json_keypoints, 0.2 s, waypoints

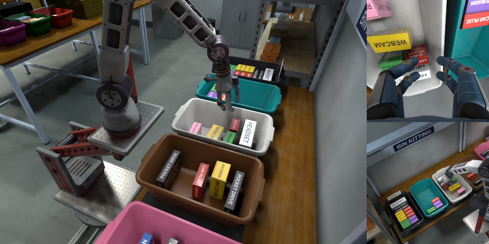R 702 179 183, 27 13 -95, 9 98 16, 37, tips 18 -27 146, 18 26 147, -18 26 147, -18 -26 146. Base. Camera 836 -613 731, -31 70 -64, 92 40 0
{"arm": {"points": [669.5, 162.5, 297.5, 699.6, 150.6, 178.5, 704.5, 206.4, 187.8], "thumb": [18.4, -26.8, 146.3], "index": [18.4, 26.0, 146.6], "middle": [-18.4, 26.2, 146.6], "ring": [-18.4, -26.5, 146.3]}, "base": [0.0, 0.0, 0.000]}

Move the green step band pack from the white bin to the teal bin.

{"arm": {"points": [689.4, 94.7, 296.6, 704.0, 94.8, 174.2, 745.4, 129.3, 192.3], "thumb": [18.4, -25.9, 146.3], "index": [18.4, 25.3, 146.6], "middle": [-18.4, 24.8, 146.5], "ring": [-18.4, -26.6, 146.3]}, "base": [0.4, 0.4, 0.000]}
